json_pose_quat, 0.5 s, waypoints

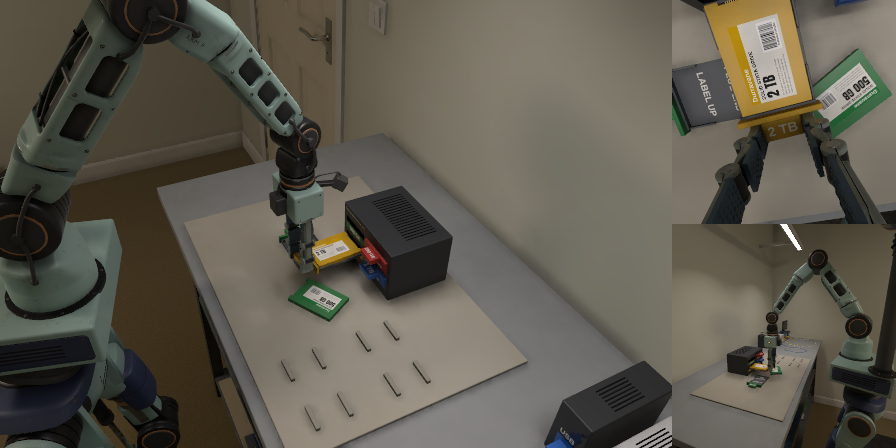R 438 131 74, 0 1 -100, 33 -95 -1, 39. Base. Camera 341 -728 846, 15 77 -62, 98 -19 1
{"arm": {"position": [0.438, 0.131, 0.074], "rotation": [0.004, -0.986, -0.165, -0.002], "gripper": 0.039}, "base": [0.000, 0.000, 0.000]}

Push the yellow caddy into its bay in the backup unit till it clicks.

{"arm": {"position": [0.446, 0.137, 0.074], "rotation": [0.002, -0.989, -0.150, -0.005], "gripper": 0.030}}
